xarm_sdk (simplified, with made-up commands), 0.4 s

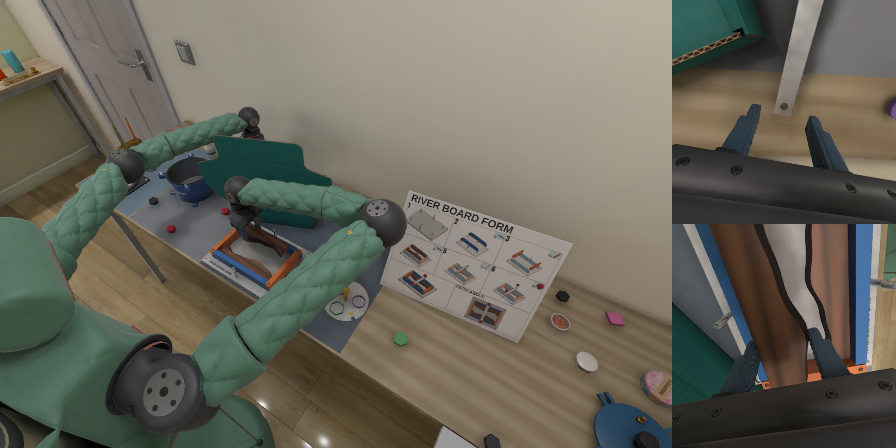R 633 -21 116, 0 0 -100, -98 20 -1, 55. L 1058 207 81, 1 0 -100, 37 93 0, 52. Base. Camera 22 -593 1039, 61 25 -75, 36 -93 -1
right.set_servo_cartesian([632.8, -21.2, 116.1, -179.7, 0.0, -101.6])
right.set_gripper_position(423)
left.set_servo_cartesian([1057.7, 207.0, 80.5, 179.8, 0.3, 158.2])
left.set_gripper_position(403)
base.move(0.0, 0.0, 0.0)

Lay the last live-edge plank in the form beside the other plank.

right.set_servo_cartesian([633.0, -21.1, 85.1, -179.7, -0.1, -101.6])
right.set_gripper_position(386)
left.set_servo_cartesian([1057.9, 207.0, 80.5, 179.8, 0.2, 158.2])
base.move(0.0, -0.1, 0.0)
